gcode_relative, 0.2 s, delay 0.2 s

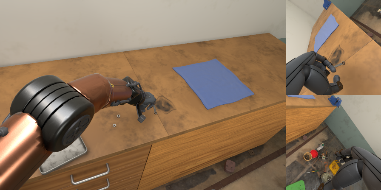R 601 55 207, 0 1 -100, 100 0 0, 81, tips 13 -10 103, 18 89 104, 3 90 105, -11 90 102. L 578 516 71, 4 9 -100, -96 -28 -6, 2, tips 13 -27 92, 15 -48 91, 5 -36 62, -9 -34 55. Camera 309 97 685, 34 59 -73, 92 -38 13

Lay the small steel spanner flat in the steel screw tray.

T1 G91 G1 X-0.3 Y-0.4 Z-0.3
T2 G91 G1 X16.7 Y1.6 Z-4.5 A4.7 B0.4 C-5.8 S15.3
T2 M100 (thumb) -0.3 -0.2 -1.2
